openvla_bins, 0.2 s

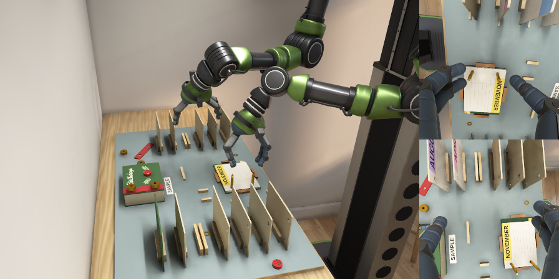R -40 -71 1119, -2 56 83, 96 -21 16, 120, tips 0 -69 145, 12 68 146, -12 68 147. L 103 61 1001, -1 92 40, -97 9 -21, 60, tips 0 38 146, 12 -40 147, -12 -39 147. Base. Camera 1484, 1 -88 -48

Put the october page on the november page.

144 139 121 112 124 134 242 128 128 128 128 128 128 128 128 128 131 132 104 113 130 124 88 128 128 128 128 133 128 128 134 128 128 128 128
